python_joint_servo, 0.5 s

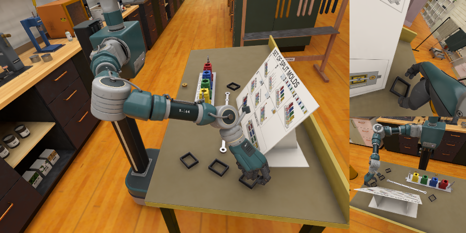R joints 100 60 -123 85 58 -51 77, 620 -410 891, -1 0 -100, 83 -55 -1, 58, tips 15 10 124, 24 83 126, 7 83 125, -10 40 66, -21 39 59. Torso joints 691. Base. Camera 551 -836 1481, -27 73 -62, 96 23 -14
arm.servo_j([1.754, 1.054, -2.150, 1.488, 1.015, -0.888, 1.336])
arm.gripper.move(0.058)
arm.move_thumb(0.015, 0.010, 0.124)
arm.move_index(0.024, 0.083, 0.126)
arm.move_middle(0.007, 0.083, 0.125)
arm.move_ring(-0.010, 0.040, 0.066)
arm.move_little(-0.021, 0.039, 0.059)
torso.move(0.691)
base.move(0.000, 0.000, 0.000)

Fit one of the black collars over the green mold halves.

arm.servo_j([1.749, 1.051, -2.150, 1.482, 1.005, -0.885, 1.342])
arm.move_middle(0.007, 0.084, 0.125)
